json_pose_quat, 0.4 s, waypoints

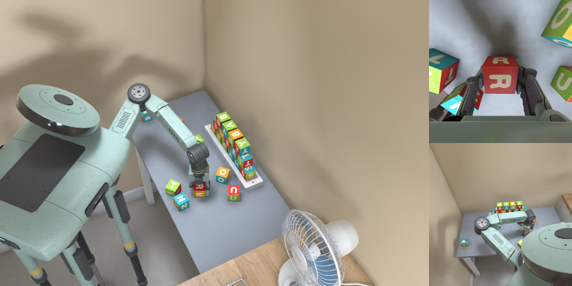R 444 -302 26, 0 1 -100, 40 -92 -1, 50. Camera -559 -819 1620, 60 27 -75, 39 -92 -1
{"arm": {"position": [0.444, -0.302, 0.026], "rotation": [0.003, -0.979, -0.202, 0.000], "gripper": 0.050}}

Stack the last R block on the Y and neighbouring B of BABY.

{"arm": {"position": [0.481, -0.319, 0.130], "rotation": [0.000, -1.000, 0.031, -0.001], "gripper": 0.042}}
